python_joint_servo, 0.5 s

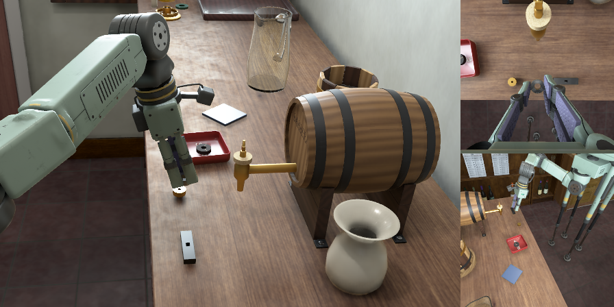R joints 75 103 -73 116 -84 91 61, 687 -118 105, 25 -8 -96, -29 -96 0, 24. Torso joints 580. Camera 387 -866 637, 39 76 -52, 90 -43 6
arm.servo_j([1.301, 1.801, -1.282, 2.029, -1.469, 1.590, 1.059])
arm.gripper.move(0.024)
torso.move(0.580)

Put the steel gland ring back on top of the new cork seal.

arm.servo_j([1.200, 1.911, -1.209, 1.751, -1.375, 1.686, 0.921])
arm.gripper.move(0.020)
